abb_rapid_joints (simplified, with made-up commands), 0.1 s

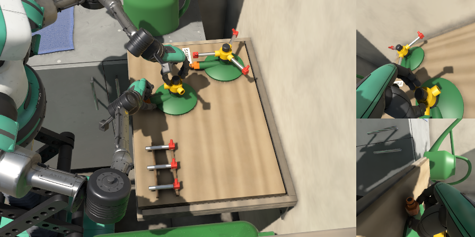R joints 89 23 -105 112 38 -32 -6, 415 144 38, 63 21 -75, -32 95 0, 9, tips 16 33 123, 15 69 125, 6 44 63, -10 42 57, -22 41 51. L joints 78 49 -72 120 44 -104 93, 490 174 119, 1 0 -100, -84 -54 -1, 35, tips 15 -22 124, 24 -72 125, 6 -72 126, -10 -40 66, -21 -39 59. Torso joints 263. Base. Camera 436 -788 1191, 4 60 -80, 100 -6 1
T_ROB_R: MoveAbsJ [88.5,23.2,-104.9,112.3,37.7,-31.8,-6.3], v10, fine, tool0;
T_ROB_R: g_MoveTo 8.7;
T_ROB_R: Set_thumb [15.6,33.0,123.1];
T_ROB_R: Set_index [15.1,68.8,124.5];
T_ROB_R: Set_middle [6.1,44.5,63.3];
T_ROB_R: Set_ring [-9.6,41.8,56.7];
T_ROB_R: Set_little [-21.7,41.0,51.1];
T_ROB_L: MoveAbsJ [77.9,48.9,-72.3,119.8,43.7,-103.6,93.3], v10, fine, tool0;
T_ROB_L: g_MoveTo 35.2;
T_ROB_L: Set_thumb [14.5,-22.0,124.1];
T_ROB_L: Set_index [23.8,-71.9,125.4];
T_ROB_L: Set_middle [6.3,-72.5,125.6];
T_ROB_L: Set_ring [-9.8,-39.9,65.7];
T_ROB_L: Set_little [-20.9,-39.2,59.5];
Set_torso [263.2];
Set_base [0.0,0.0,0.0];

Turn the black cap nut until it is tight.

T_ROB_R: g_MoveTo 0.0;
T_ROB_R: Set_thumb [16.6,49.7,117.0];
T_ROB_R: Set_index [17.5,52.0,120.0];
T_ROB_R: Set_middle [6.1,45.0,62.8];
T_ROB_R: Set_ring [-10.6,42.8,55.7];
T_ROB_R: Set_little [-21.7,42.0,51.1];
T_ROB_L: MoveAbsJ [77.8,48.8,-72.4,119.8,43.6,-103.5,93.3], v20, fine, tool0;
T_ROB_L: g_MoveTo 35.3;
T_ROB_L: Set_thumb [14.6,-21.7,124.1];
T_ROB_L: Set_index [23.8,-72.3,125.5];
T_ROB_L: Set_middle [6.3,-72.4,125.7];
T_ROB_L: Set_little [-20.7,-39.3,59.6];
Set_base [0.2,0.0,0.0];
